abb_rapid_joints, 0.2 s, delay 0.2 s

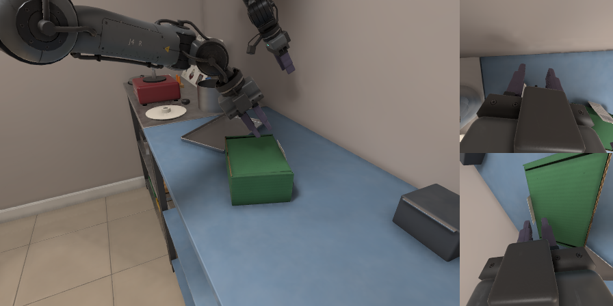R joints -24 13 -59 105 56 -41 87, 236 -32 157, 55 6 -83, -83 -10 -55, 22. L joints 32 73 -87 123 -7 -59 105, 352 337 233, 50 16 -85, 24 -97 -4, 44. Torso joints 743. Base. Camera 182 -647 425, -4 88 -48, 100 3 -2
T_ROB_R: MoveAbsJ [-23.7,12.9,-59.0,105.1,55.5,-40.7,87.0], vmax, fine, tool0;
T_ROB_R: g_MoveTo 22.4;
T_ROB_L: MoveAbsJ [31.6,72.8,-87.5,122.9,-6.6,-59.0,105.4], vmax, fine, tool0;
T_ROB_L: g_MoveTo 44.4;
Set_torso [743.5];
Set_base [0.0,0.0,0.0];

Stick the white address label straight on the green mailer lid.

T_ROB_R: MoveAbsJ [-13.7,4.7,-49.5,99.3,52.4,-70.0,80.1], vmax, fine, tool0;
